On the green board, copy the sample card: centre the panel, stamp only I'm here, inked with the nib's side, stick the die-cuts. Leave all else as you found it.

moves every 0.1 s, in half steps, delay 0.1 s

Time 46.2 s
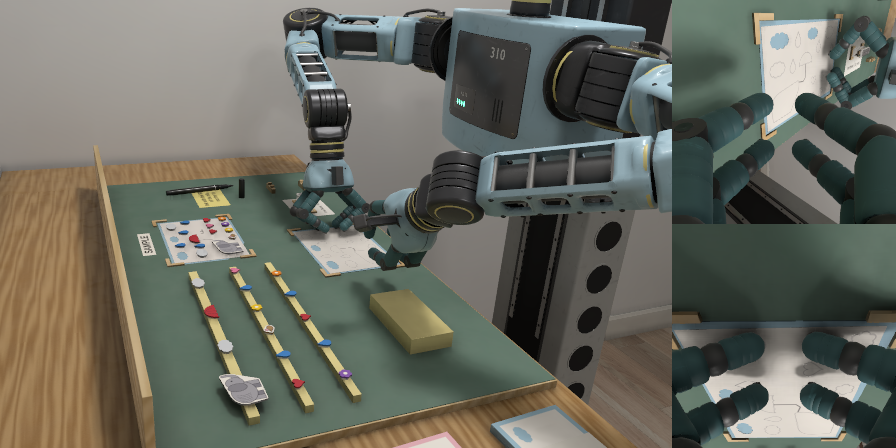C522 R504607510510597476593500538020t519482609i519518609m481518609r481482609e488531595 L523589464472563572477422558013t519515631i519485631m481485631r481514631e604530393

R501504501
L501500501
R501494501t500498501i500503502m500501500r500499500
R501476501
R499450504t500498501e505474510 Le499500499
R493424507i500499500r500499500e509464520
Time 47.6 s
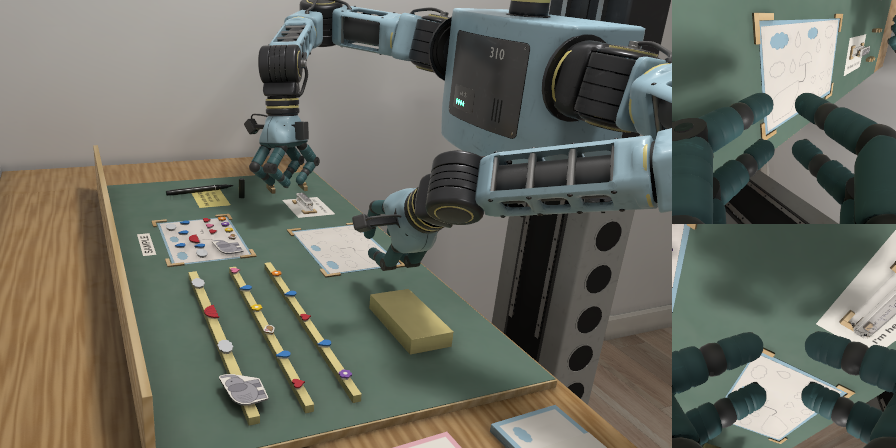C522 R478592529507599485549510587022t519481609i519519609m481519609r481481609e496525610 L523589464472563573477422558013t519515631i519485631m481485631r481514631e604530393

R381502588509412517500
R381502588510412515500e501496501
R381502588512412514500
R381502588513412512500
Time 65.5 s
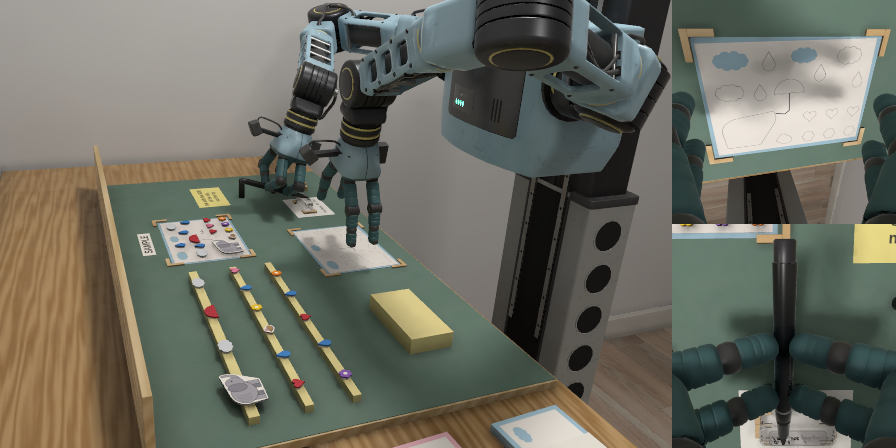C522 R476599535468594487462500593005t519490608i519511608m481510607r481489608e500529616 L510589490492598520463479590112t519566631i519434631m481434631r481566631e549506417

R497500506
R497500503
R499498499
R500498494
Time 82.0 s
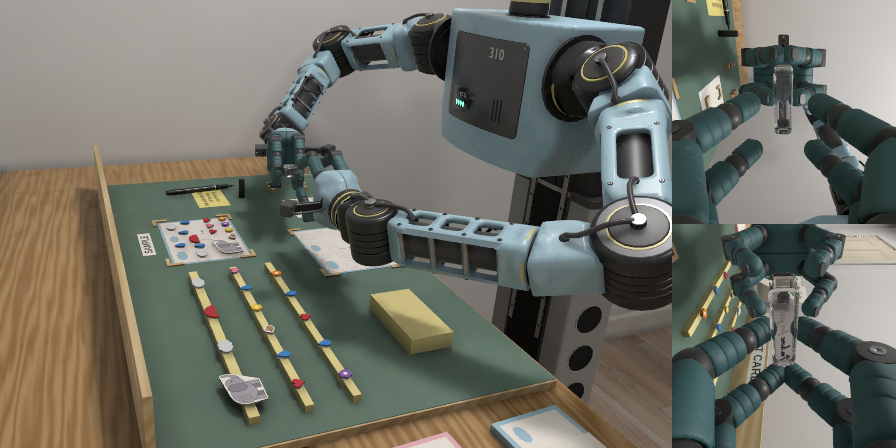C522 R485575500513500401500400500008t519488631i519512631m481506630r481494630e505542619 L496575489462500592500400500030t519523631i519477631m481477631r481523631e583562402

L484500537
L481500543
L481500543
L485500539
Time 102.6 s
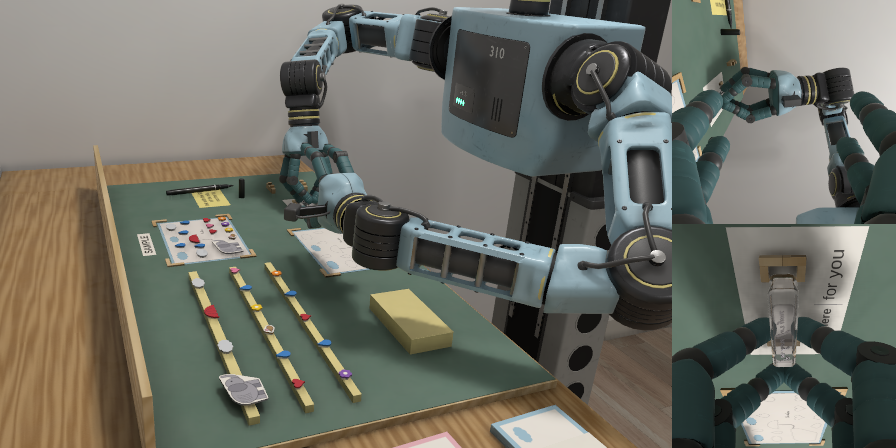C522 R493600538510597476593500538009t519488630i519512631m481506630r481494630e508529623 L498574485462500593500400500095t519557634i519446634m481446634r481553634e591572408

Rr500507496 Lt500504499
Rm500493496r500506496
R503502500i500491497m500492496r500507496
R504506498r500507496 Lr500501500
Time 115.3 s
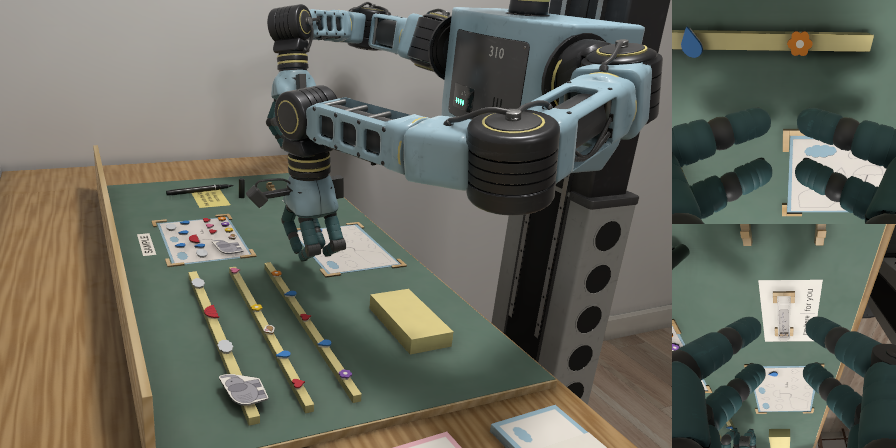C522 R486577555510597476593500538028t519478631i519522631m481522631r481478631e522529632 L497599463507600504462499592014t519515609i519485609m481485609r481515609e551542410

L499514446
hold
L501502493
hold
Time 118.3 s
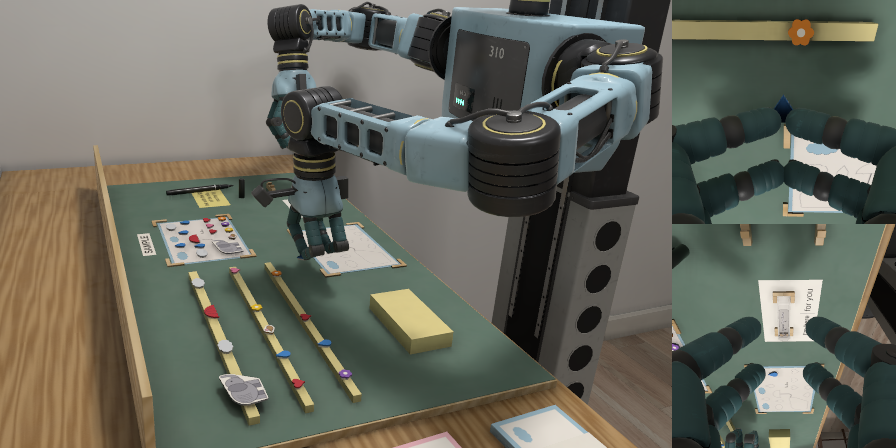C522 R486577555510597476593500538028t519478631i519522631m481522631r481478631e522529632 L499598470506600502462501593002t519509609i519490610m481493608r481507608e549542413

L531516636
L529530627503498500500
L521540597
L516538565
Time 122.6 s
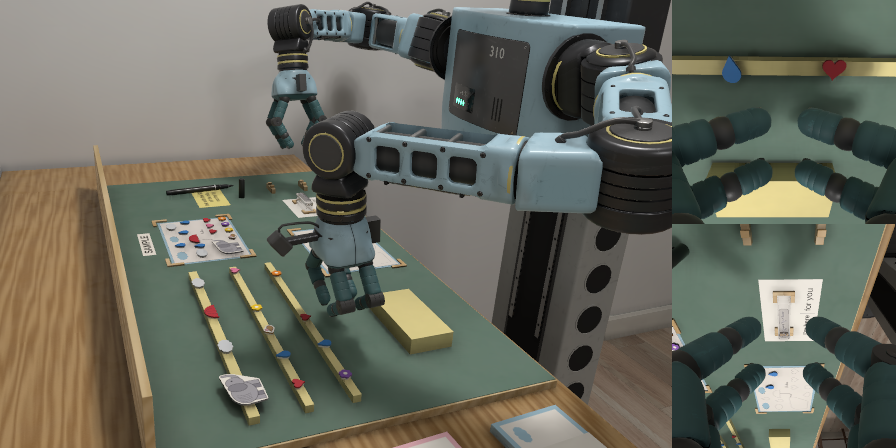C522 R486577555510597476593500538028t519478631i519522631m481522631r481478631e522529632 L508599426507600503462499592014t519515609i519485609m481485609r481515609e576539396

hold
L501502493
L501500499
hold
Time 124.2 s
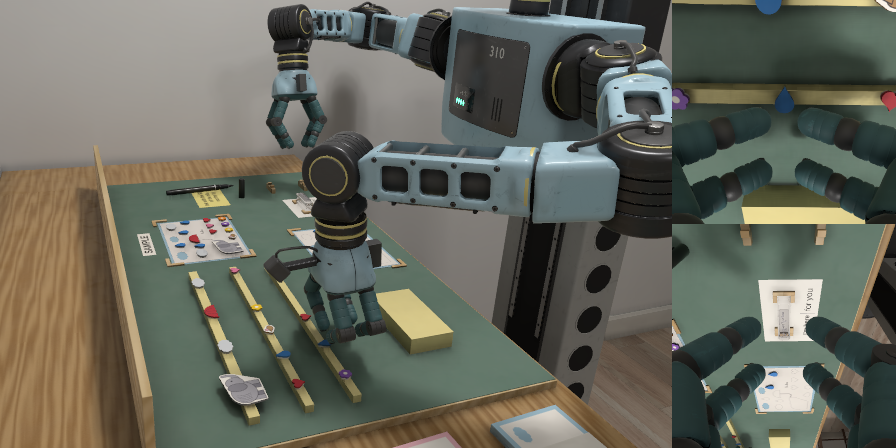C522 R486577555510597476593500538028t519478631i519522631m481522631r481478631e522529632 L508603419507600502462500593014t519515609i519485609m481485609r481515609e578540396

hold
hold
hold
Lt500495500i500505500m500505500r500495500
hold
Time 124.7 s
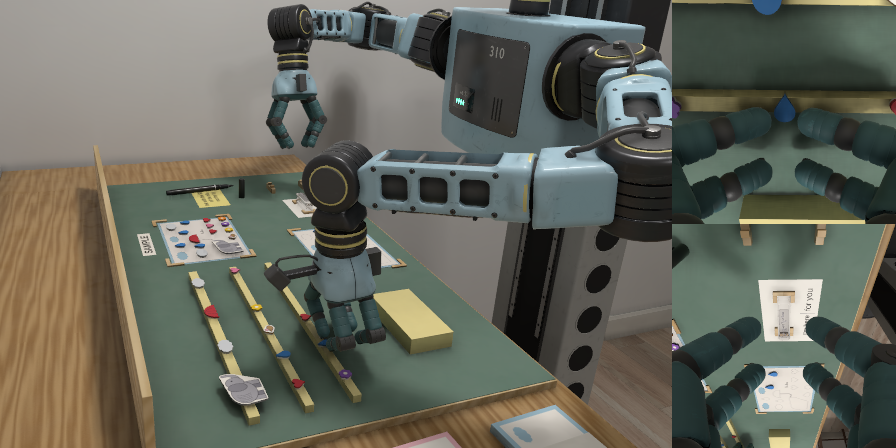C522 R486577555510597476593500538028t519478631i519522631m481522631r481478631e522529632 L508605419507600502462500593014t519515609i519485609m481485609r481515609e578541396

Lt500495500i500505500
Lt500495500i500505500m500505500r500495500
Lt500497500i500505500m500505500r500495500
Lt500501500i500501500m500505500r500495500
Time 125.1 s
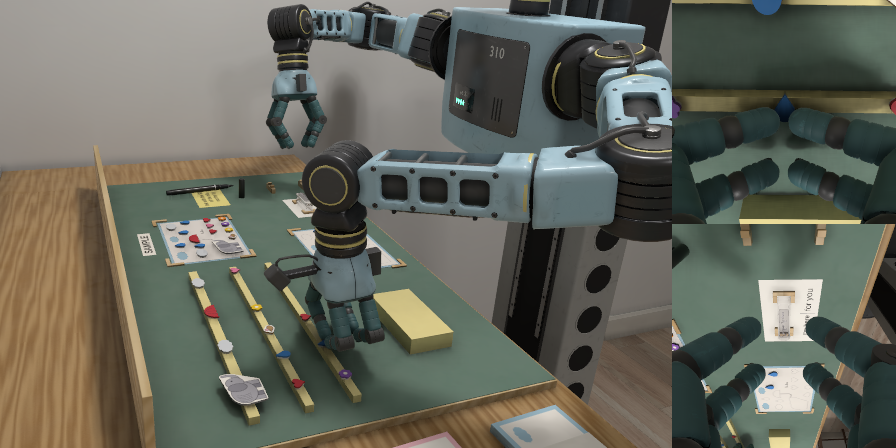C522 R486577555510597476593500538028t519478631i519522631m481522631r481478631e522529632 L508605419507600502462500593003t519510609i519490609m481490609r481510609e578541396

Lt500499499i500501499m500501500r500499500
Lt500497498i500503497m500501498r500499498
L502494504t500496498i500504497m500502497r500498497
L500478511m500502498r500498498
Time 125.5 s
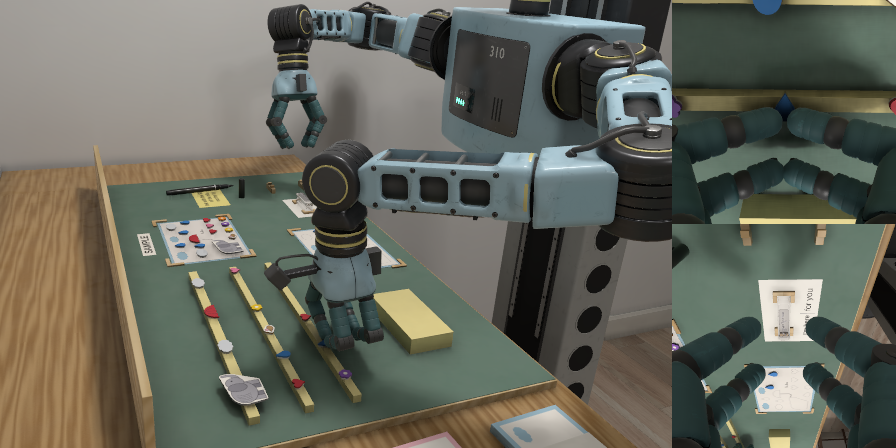C522 R486577555510597476593500538028t519478631i519522631m481522631r481478631e522529632 L508605420507600502462500593002t519509609i519491609m481493608r481507608e578541396

L501464540
L499460582
L500468622
L500480643e436500524
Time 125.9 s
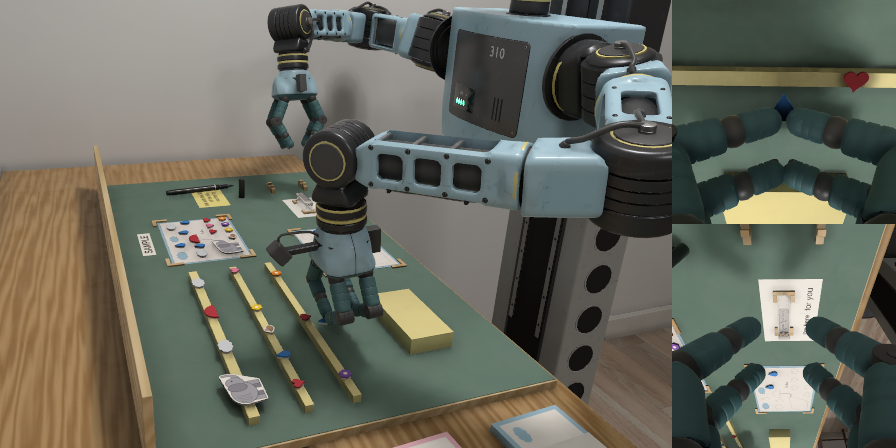C522 R486577555510597476593500538028t519478631i519522631m481522631r481478631e522529632 L508599431506600502462500592002t519509609i519491610m481493608r481507608e574540397

L500490651e429508532
L501496653503498500500e422514542
L503498654e417520553
L501500653e413516563
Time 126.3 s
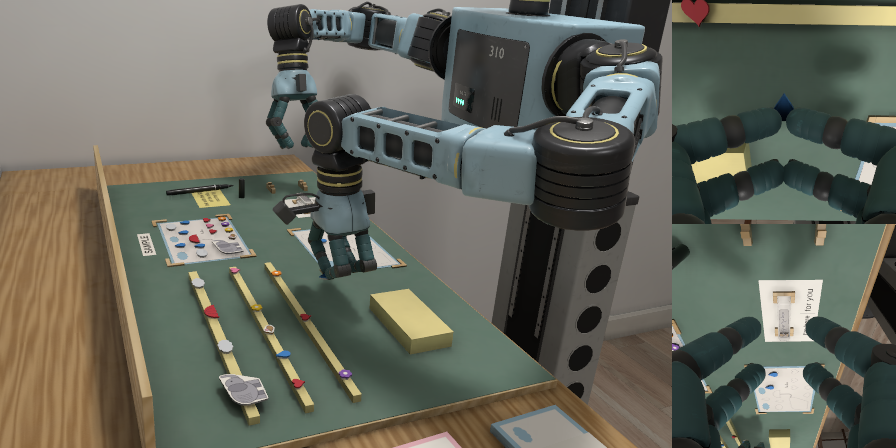C522 R486577555510597476593500538028t519478631i519522631m481522631r481478631e522529632 L508598454506600502462500592002t519509609i519491610m481493608r481507608e564541402

L501508650
L501524644501498501500
L502536623
L502542590
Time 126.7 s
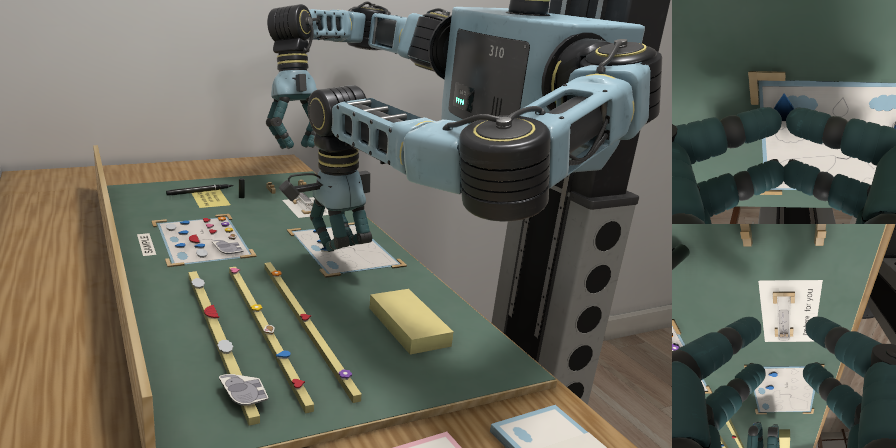C522 R486577555510597476593500538028t519478631i519522631m481522631r481478631e522529632 L508601483507600502461501592002t519509609i519491610m481493608r481507608e546546417

L503534552
L503520523
hold
hold
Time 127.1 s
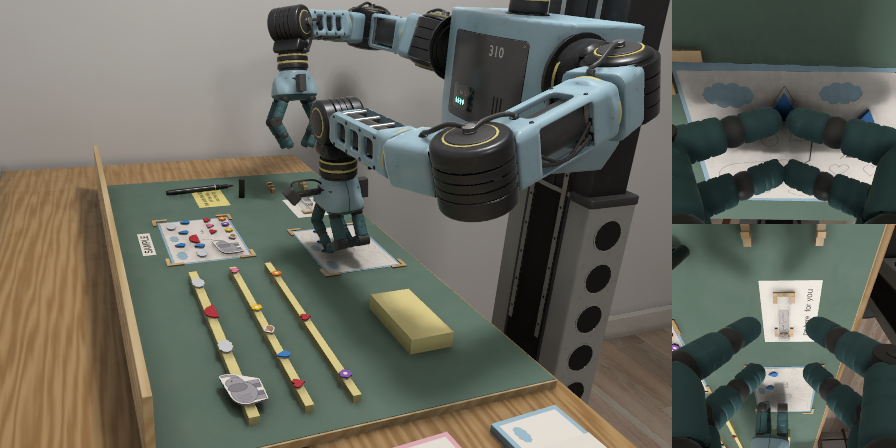C522 R486577555510597476593500538028t519478631i519522631m481522631r481478631e522529632 L508606489506600503460500592002t519509609i519491610m481493608r481507608e543548422

L501500499
L501500499500500500500
L501502499
L501506499
L500508497
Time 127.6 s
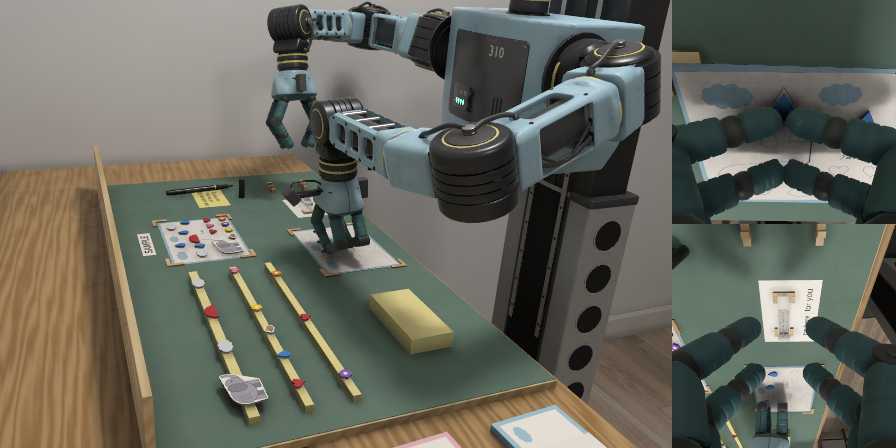C522 R486577555510597476593500538028t519478631i519522631m481522631r481478631e522529632 L508606489506600503460500592002t519509609i519491610m481493608r481507608e543548422

L501510499
L501508499
hold
hold
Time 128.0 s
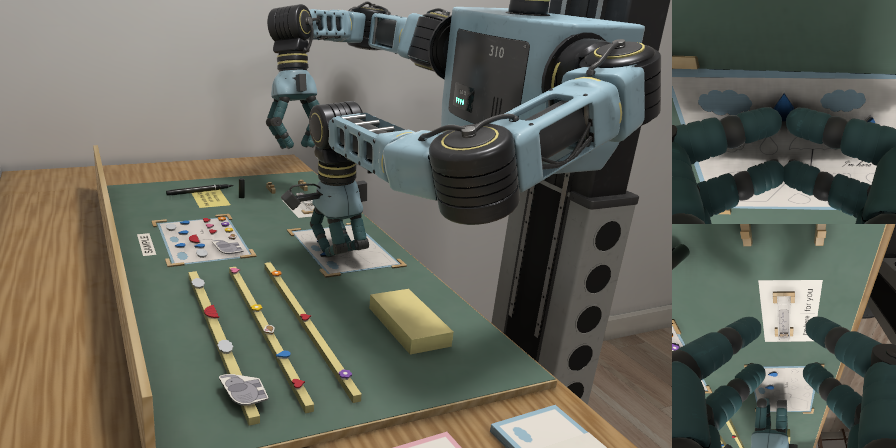C522 R486577555510597476593500538028t519478631i519522631m481522631r481478631e522529632 L507608489506600503460500592002t519509609i519491609m481493608r481507608e543549422

Lt500499500i500502499m500501500r500499500
L503500500t500500501i500500501m500500501r500500501
L503494500t500502500i500498500m500498500r500502500
L501490501t500505500i500495500m500496500r500504500
L496488510501500496500t500506500i500494500m500493500r500507500
L493492519503500494500
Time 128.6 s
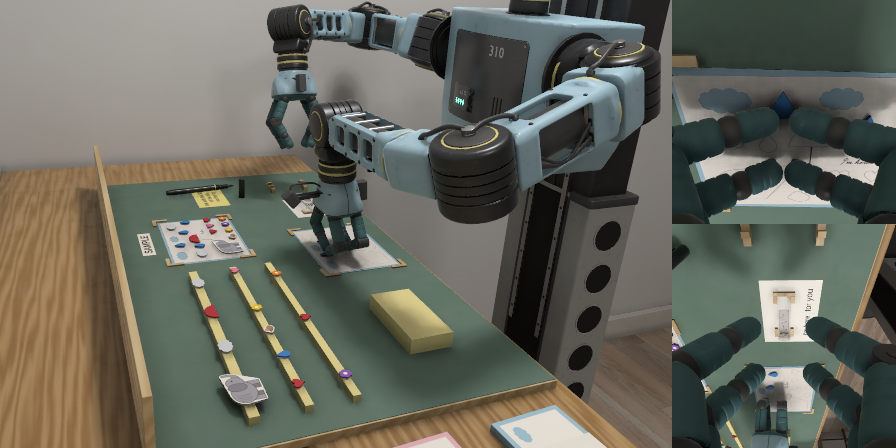C522 R486577555510597476593499538028t519478631i519522631m481522631r481478631e522529632 L507607489506600503460500592007t519512609i519488609m481491608r481509608e543549422

L495502517503500494500t500502500
L499510510r500503500
L501512501m500499500
L503506500m500499500
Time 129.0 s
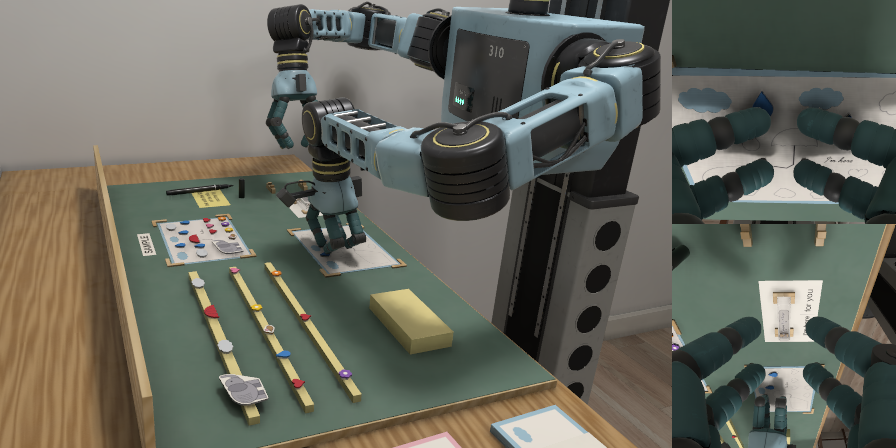C522 R486577555510597476593500538028t519478631i519522631m481522631r481478631e522529632 L506607492509599504460500592014t519515610i519485609m481486609r481514609e541549425

L503498500
L503488497
L501474484
L499462463
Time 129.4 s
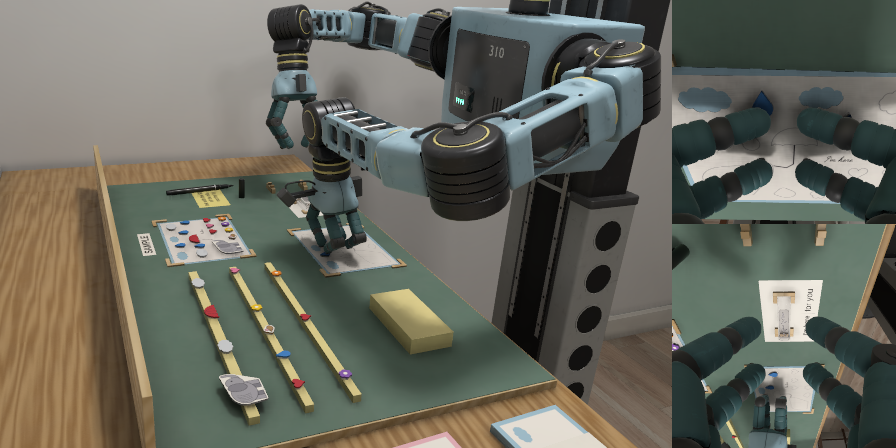C522 R486577555510597476593499538028t519478631i519522631m481522631r481478631e522529632 L506606492509599504460500592014t519515610i519485609m481485609r481515609e541548424

R504498498 L492456421
L487458380
L483472352
L481486339499502501500
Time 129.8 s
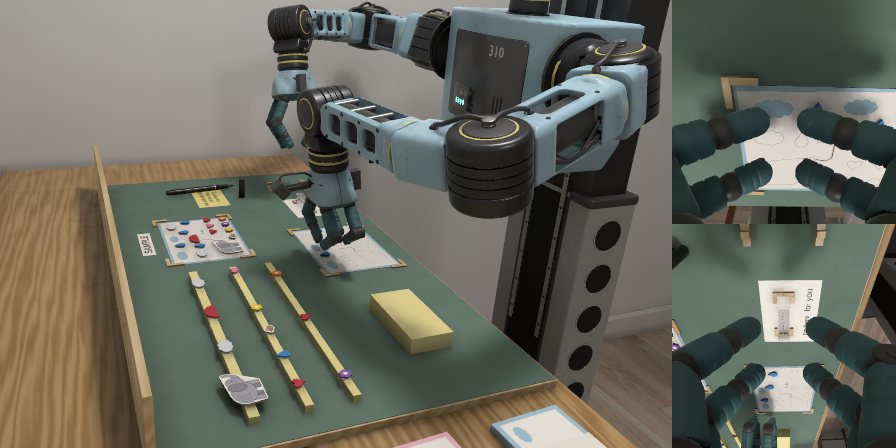C522 R486577555510597476593500538028t519478631i519522631m481522631r481478631e522529632 L504599474509599504460499592014t519515610i519484610m481485609r481515609e549544413

L483494338
L483498335497502503500
L483500335
L483500335497502503500
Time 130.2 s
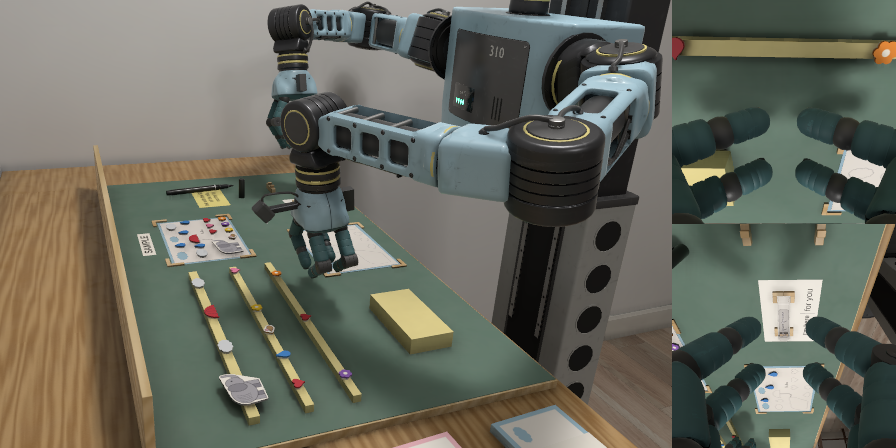C522 R486577555510597476593500538028t519478631i519522631m481522631r481478631e522529632 L501598449508600504461499592014t519515610i519484610m481485609r481515609e558542405

L481502336497502503500
L482506342
L485514370497500503500
L492518407
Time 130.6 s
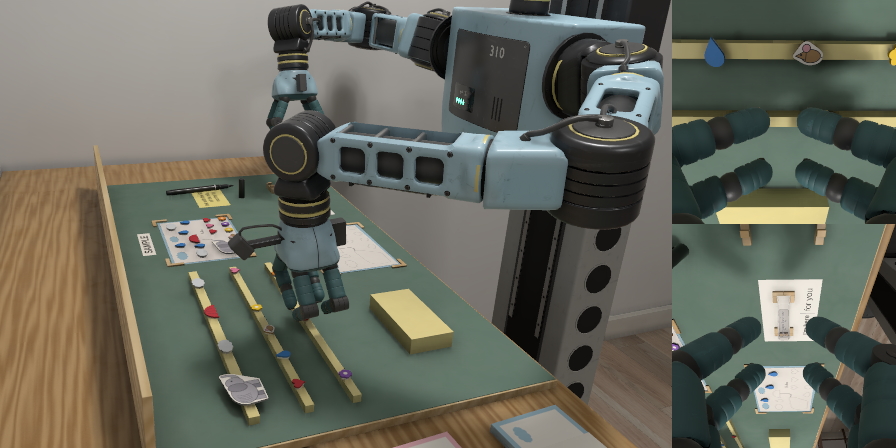C522 R486577555510597476593500538028t519478631i519522631m481522631r481478631e522529633 L497599422507600504462499593014t519515610i519484610m481485609r481515609e567540400

L496514449
hold
hold
hold
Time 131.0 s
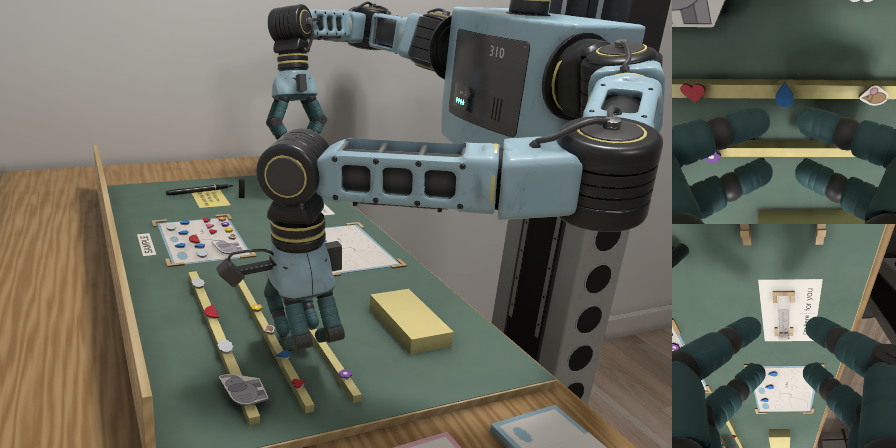C522 R486577555510597476593500538028t519478631i519522631m481522631r481478631e522529632 L496601412506600503462500593014t519515610i519484610m481485609r481515609e569540399

L501508501
L501518501
L501524501
L501522501
L503514500
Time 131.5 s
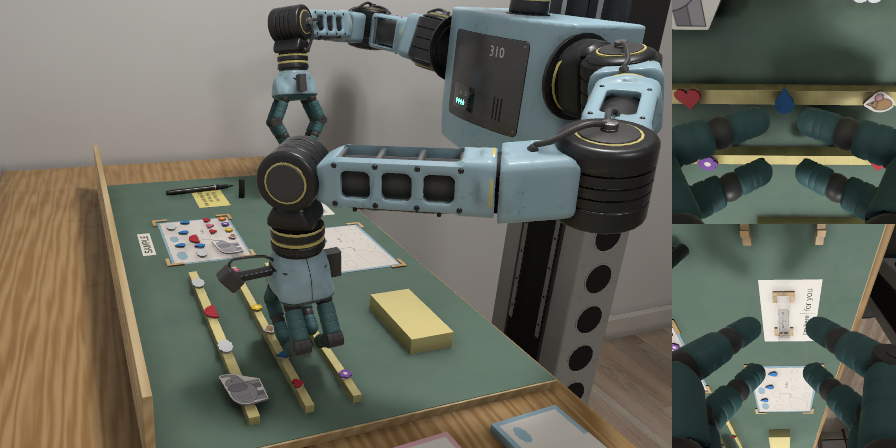C522 R486577555510597476593500538028t519478631i519522631m481522631r481478631e522529632 L496604412506600503462500592014t519515610i519484610m481485609r481515609e568541399

hold
L503502500
hold
hold
Lt500495499i500505499m500505500r500495500
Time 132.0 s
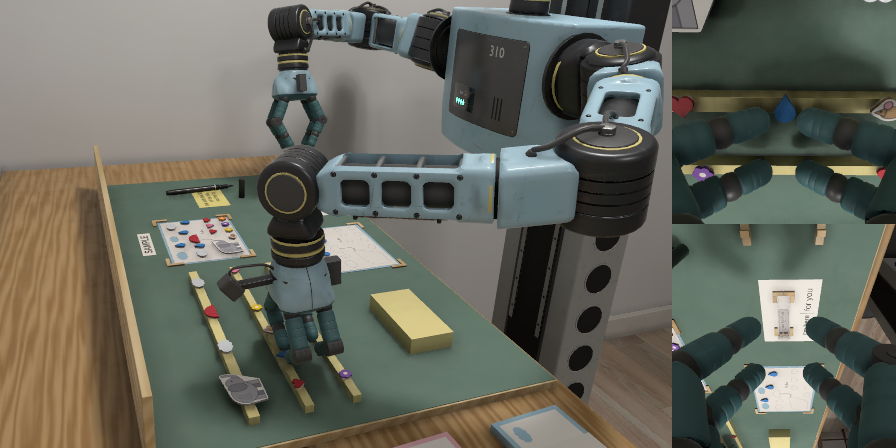C522 R486577555510597476593500538028t519478631i519522631m481522631r481478631e522529632 L496606412506600503462500593014t519515610i519484610m481485609r481515609e568542399

hold
Lt500495499i500505499m500505500
Lt500495500i500505500m500505500r500495500
Lt500495500i500505500m500505500r500495500
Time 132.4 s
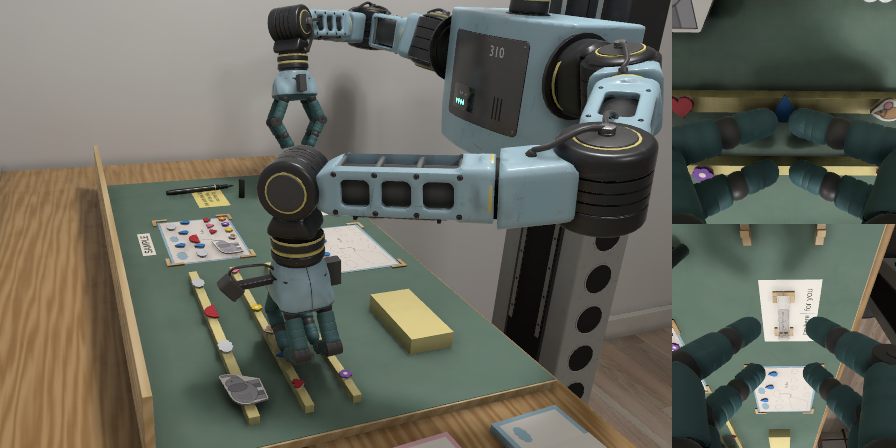C522 R486577555510597476593500538028t519478631i519522631m481522631r481478631e522529632 L496606412506600503462500593005t519510609i519489609m481490609r481511609e568542399

Lt500497500m500505500
L503492503t500501500i500499500m500504500r500495500
L504478507t500498498i500503498m500501499r500499499
L509466534i500504497m500502498r500498498
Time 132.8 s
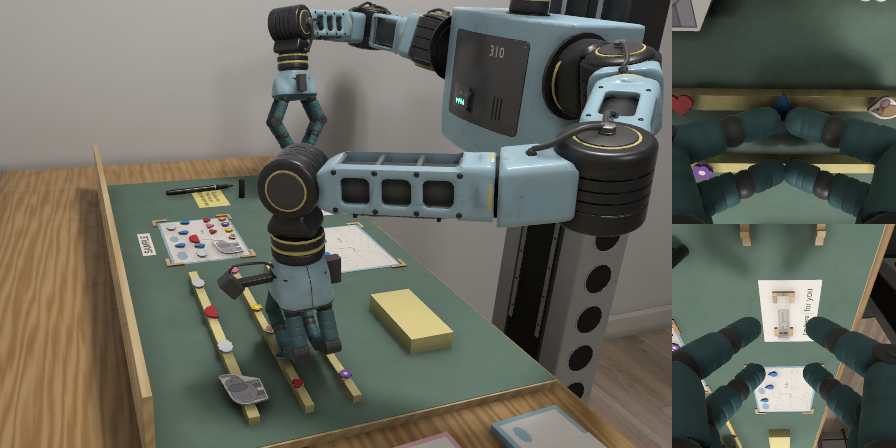C522 R486577555510597476593499538028t519478631i519522631m481522631r481478631e522529632 L496604413506600503462500593002t519509609i519490609m481494610r481507610e568541399

L520460574t500496498i500505497r500498497
L529468612
L535480635
L536490642t500497498
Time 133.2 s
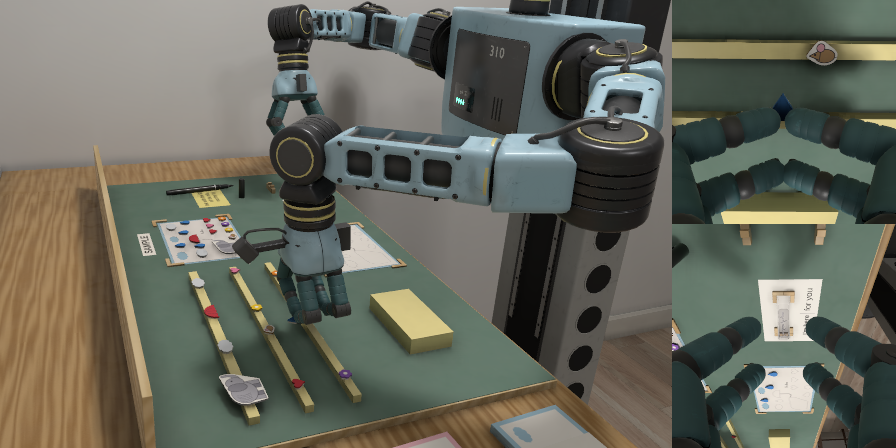C522 R486577555510597476593500538028t519478631i519522631m481522631r481478631e522529632 L500599429506600502462500593002t519508609i519490610m481494609r481507608e568540399

L539496645e462504519
L539498645501498499500e454506525
L539500645
L538500646
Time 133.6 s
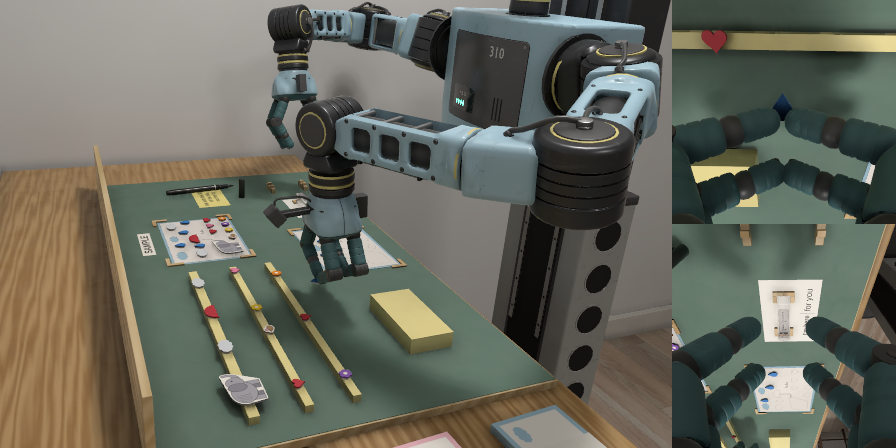C522 R486577555510597476593500538028t519478631i519522631m481522631r481478631e522529632 L506598451506600502462500592002t519508609i519490610m481494609r481507608e564541402

L538500646
L536508642
L536524636503498500500
L531536615
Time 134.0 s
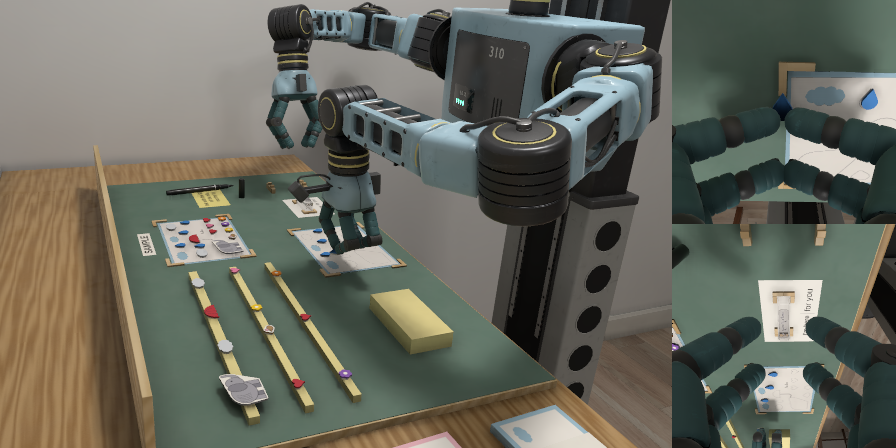C522 R486577555510597476593500538028t519478631i519522631m481522631r481478631e522529632 L512599476506600502461501592002t519508609i519490610m481494609r481507608e553544410

L523542583
L515534548
L509520520
hold
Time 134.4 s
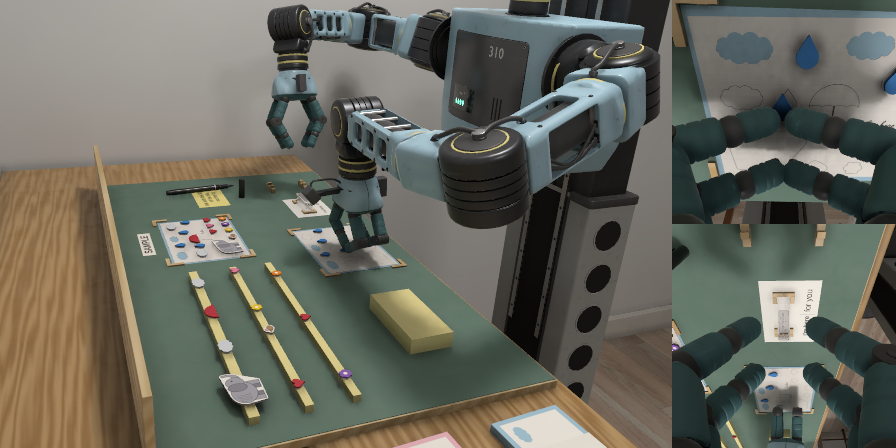C522 R486577555510597476593500538028t519478631i519522631m481522631r481478631e522529632 L515606490506600503461500592002t519508609i519490610m481494609r481507608e545549419

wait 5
L503500497
hold
hold
hold
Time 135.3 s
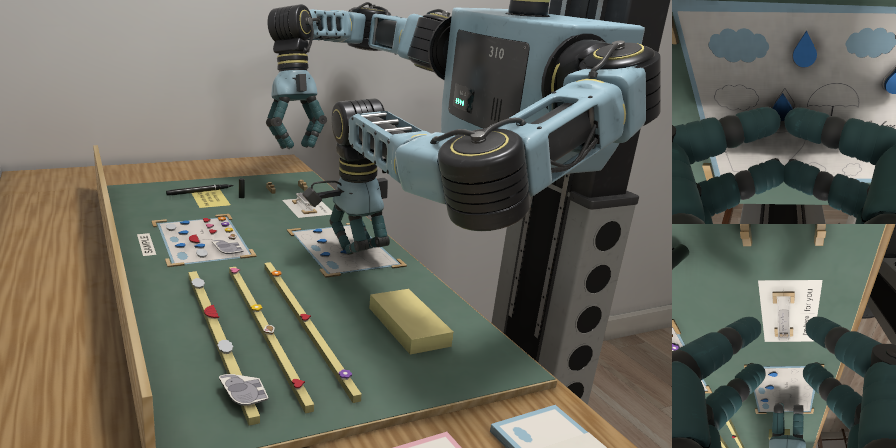C522 R486577555510597476593500538028t519478631i519522631m481522631r481478631e522529632 L515606490506600503461500592002t519508609i519490610m481494609r481507608e545550419

L503502500
L501506501
L501508501
L501508501
hold
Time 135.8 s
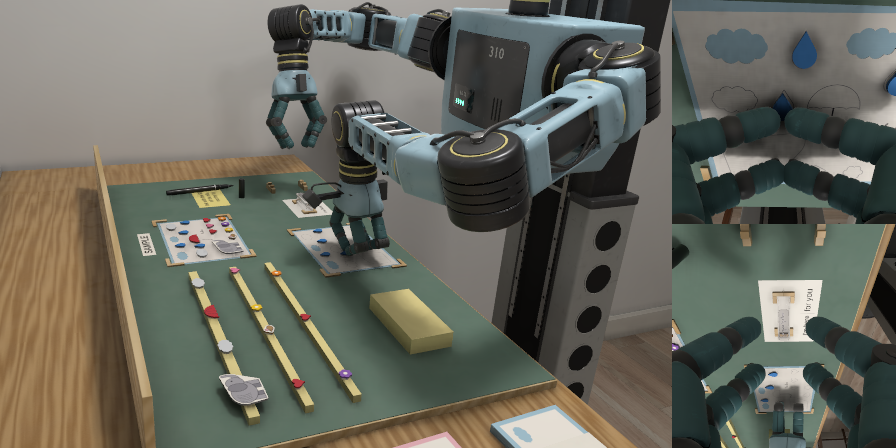C522 R486577555510597476593500538028t519478631i519522631m481522631r481478631e522529632 L515607490506600503460500592002t519508609i519490610m481494609r481507608e545550420

hold
Lt500498499i500504498r500498499
L503498500t500499500i500501500m500501500r500499500
L503494500t500501500i500499500m500499500r500501500
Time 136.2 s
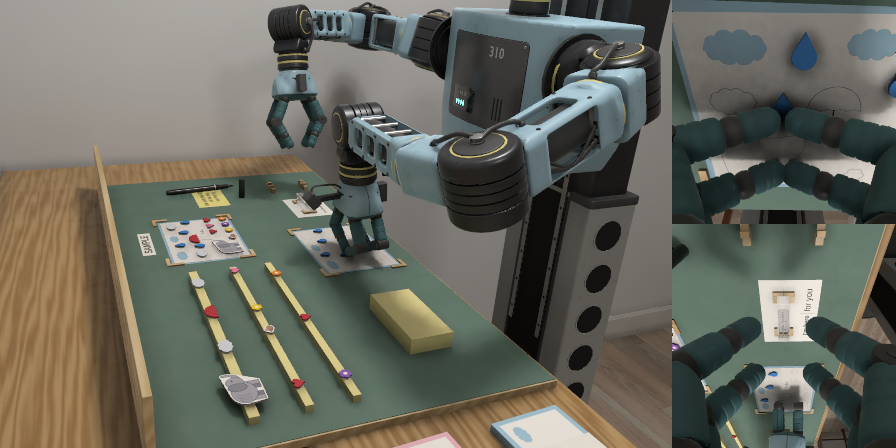C522 R486577555510597476593500538028t519478631i519522631m481522631r481478631e522529632 L515607490506600503460500592002t519508610i519490610m481494609r481507608e545550420

L501488501t500503500i500496500m500496500r500503500
L497488509501500496500t500506500i500494500m500494500r500506500
L495494514503500494500t500506500i500495500m500493500r500507500
L495504514503500494500m500494500
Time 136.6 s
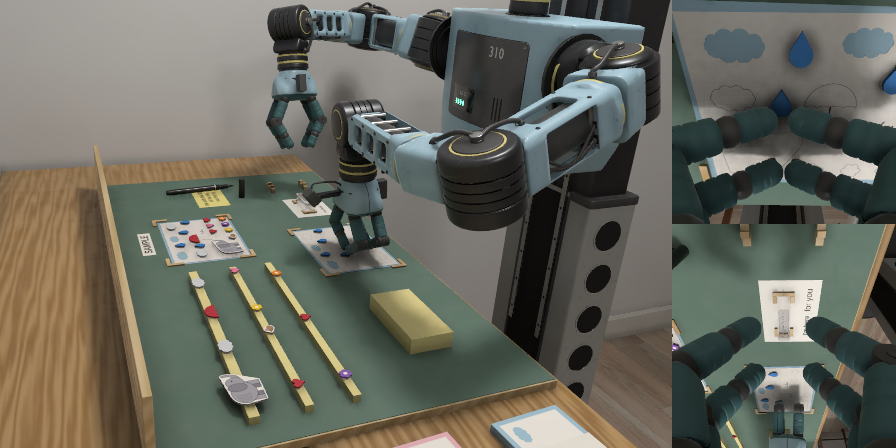C522 R486577555510597476593500538028t519478631i519522631m481522631r481478631e522529632 L515606491507600503460500592009t519512610i519486610m481490609r481510609e544550421

L497512509
L501512501i500500499
hold
L501498499
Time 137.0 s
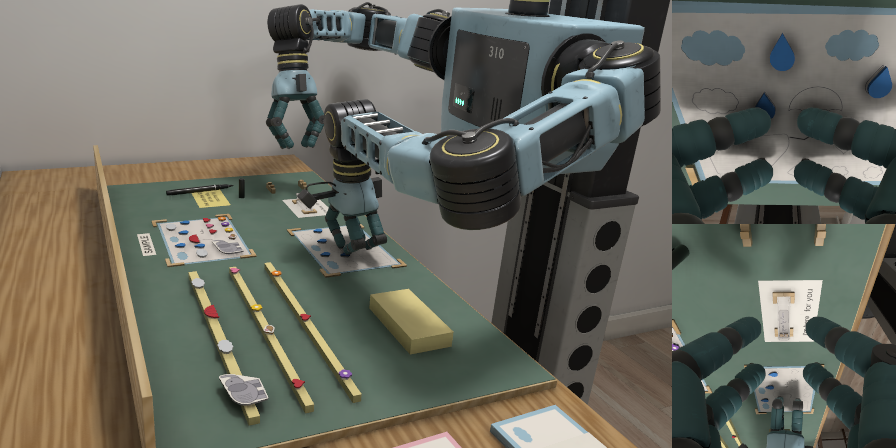C522 R486577555510597476593500538028t519478631i519522631m481522631r481478631e522529632 L514607492509599504460500592014t519515610i519485608m481485609r481515609e544550422

L500488497
L495474487i500499502
L489462468500498500500
L476458436500492500500
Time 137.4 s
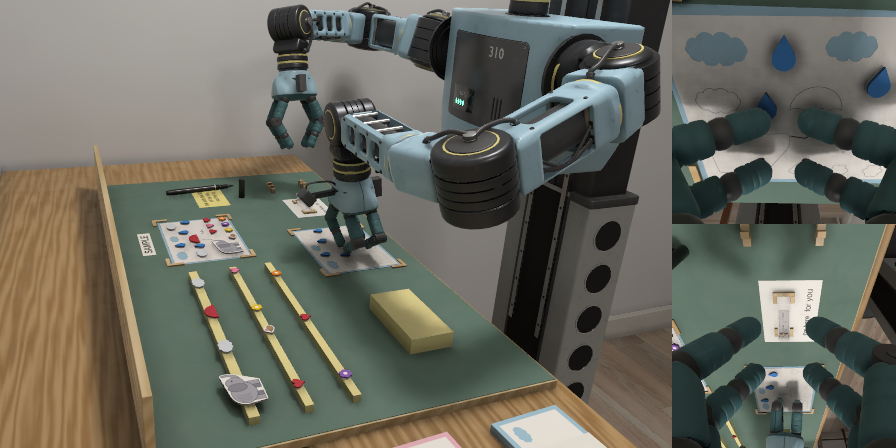C522 R486577555510597476593499538028t519478631i519522631m481522631r481478631e522529632 L514605491509599504460500592014t519515610i519485609m481485609r481515609e544549420

L464460408500482500500
L457470394497464500500
L457484394496448502500
L457494394494438503500
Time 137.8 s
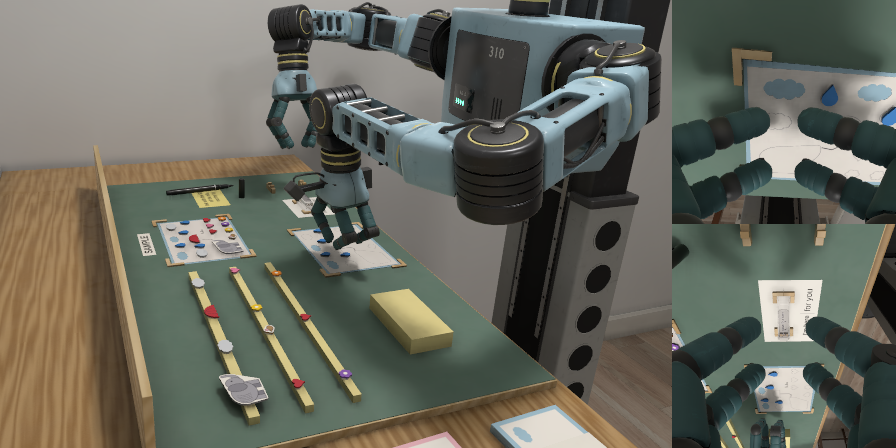C522 R486577555510597476593500538028t519478631i519522631m481522631r481478631e522529632 L507599476509599505448500585014t519515610i519484609m481485609r481515609e550545412

L457498394496434504500
L457498394497432503500
L457498394497432503500
L457500394499432501500
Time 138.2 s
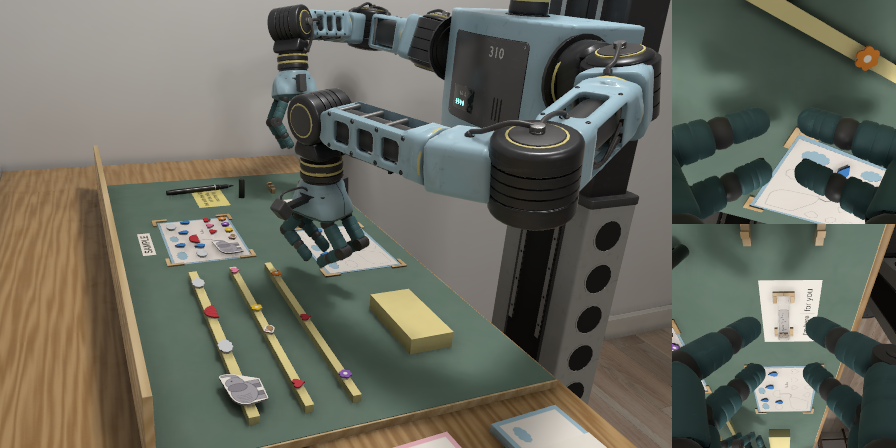C522 R486577555510597476593500538028t519478631i519522631m481522631r481478631e522529632 L499598458505600506419501559014t519515610i519484609m481485609r481515609e557544406

L457500394499434501500
L457504394499440501500
L459506398499450501500
L464512410499468501500
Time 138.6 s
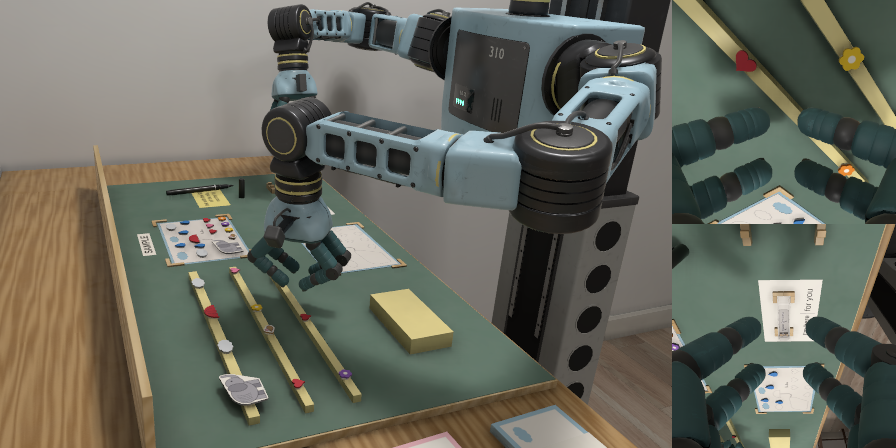C522 R486577555510597476593500538028t519478631i519522631m481522631r481478631e522529632 L492598442503600507404500528014t519515610i519484609m481485609r481515609e560543404

L473516430
L485514458
hold
L500502497499500501500
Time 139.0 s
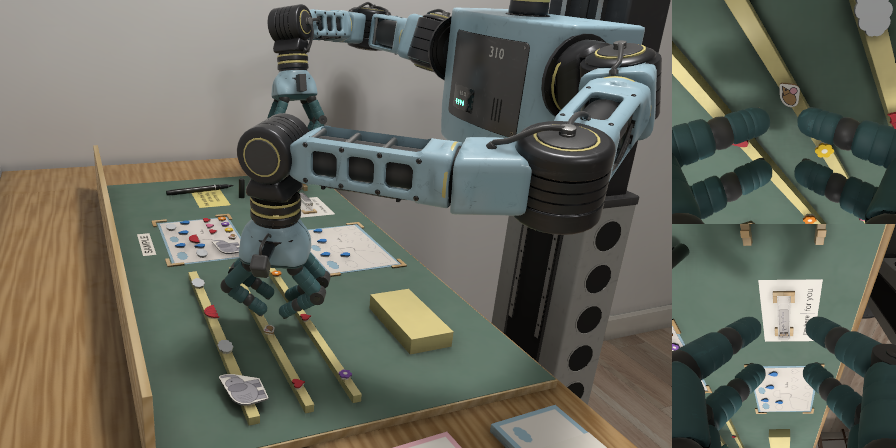C522 R486577555510597476593500538028t519478631i519522631m481522631r481478631e522529632 L487601429501600508401500513014t519515610i519484609m481485609r481515609e560543404

hold
hold
hold
hold
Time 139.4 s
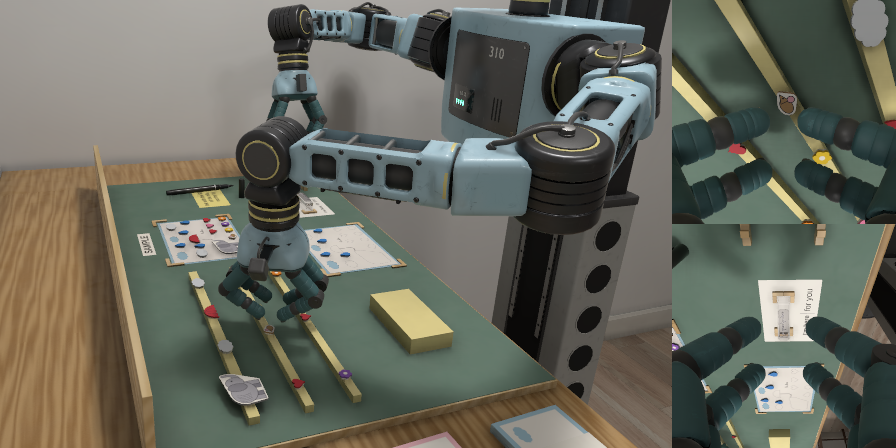C522 R486577555510597476593500538028t519478631i519522631m481522631r481478631e522529632 L487601428501600507401500513014t519515610i519484609m481485609r481515609e560543404

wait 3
L501506501
L501516501
L501522501
L501522501
L500514500
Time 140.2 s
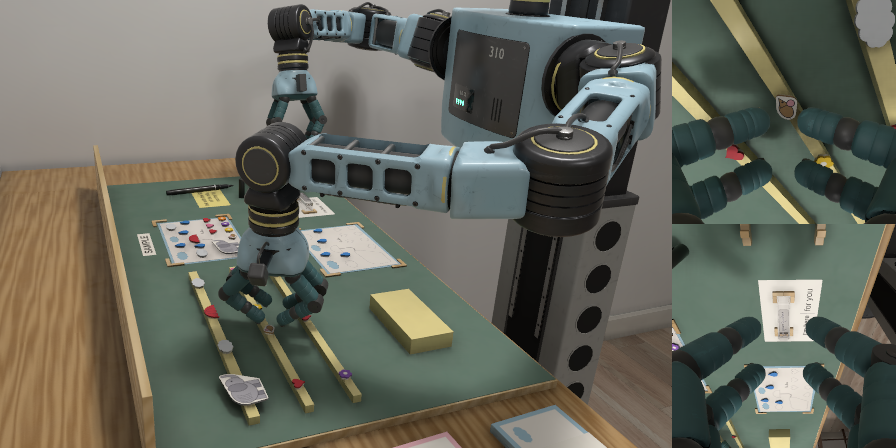C522 R486577555510597476593500538028t519478631i519522631m481522631r481478631e522529632 L487603428501600507401500513014t519515610i519484609m481485609r481515609e560544404

hold
hold
hold
Lt500494499i500505499m500505500r500495500
hold
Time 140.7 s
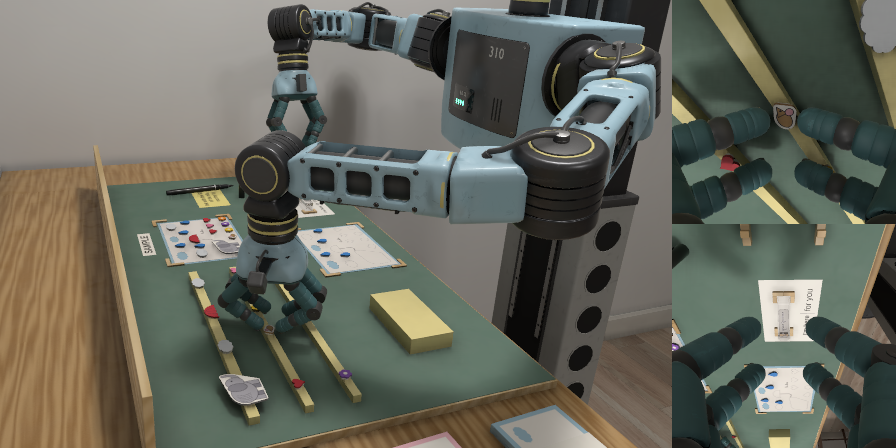C522 R486577555510597476593500538028t519478631i519522631m481522631r481478631e522529632 L486605428501600507401500513014t519515610i519485609m481485609r481515609e560545405

Li500505499m500505500
Lt500495500i500505500m500505500r500495500
Lt500500501i500505500m500505500r500495500
Lt500501500m500505500
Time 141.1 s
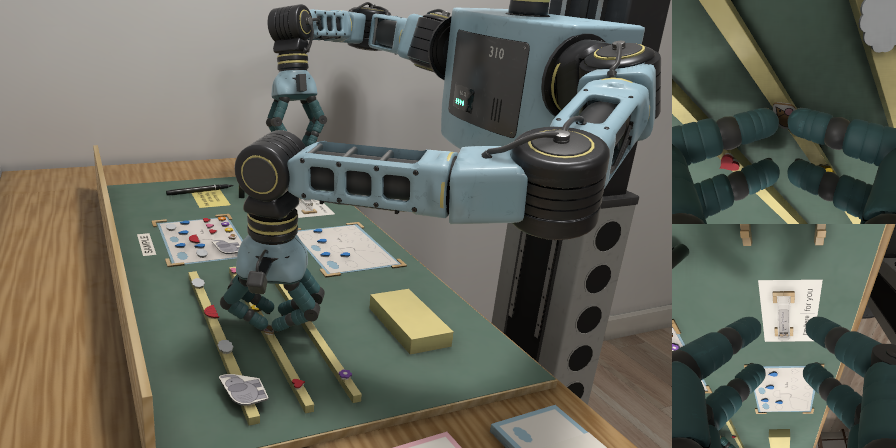C522 R486577555510597476593500538028t519478631i519522631m481522631r481478631e522529632 L486605428501600507401500513003t519509609i519490609m481491609r481509609e560545405

L504498501t500499499i500501499m500500499r500500499
L507484507t500497498i500502498m500501499r500499499
L512470519i500501498m500501498
L528462554i500502498
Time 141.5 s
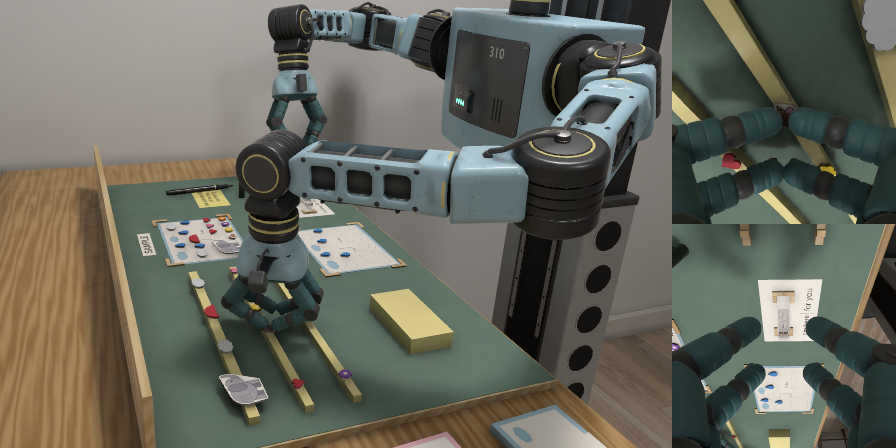C522 R486577555510597476593500538028t519478631i519522631m481522631r481478631e522529632 L487604429501600507401500513003t519509609i519490609m481493609r481507608e560544404

L545464592
L561476621i500503498
L566486634
L569496640
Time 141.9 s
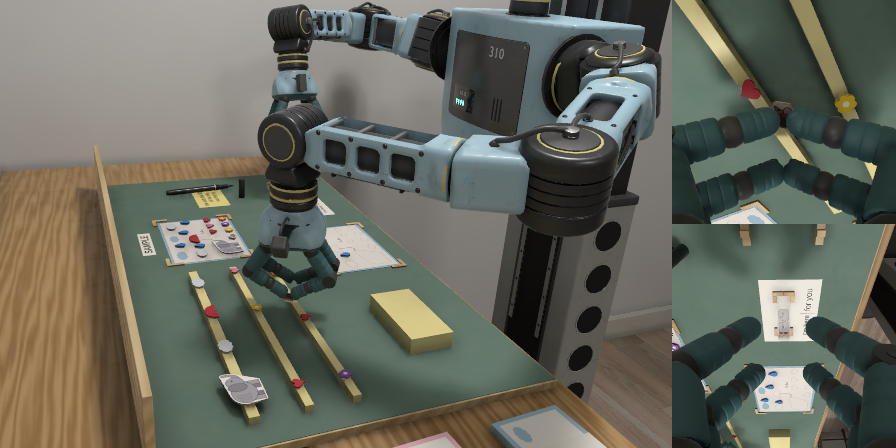C522 R486577555510597476593500538028t519478631i519522631m481522631r481478631e522529632 L493599442500600506401499513003t519509609i519490609m481493608r481507608e561544404

L569498640501498499500
L570500638
L570500638
L570500641e446516551
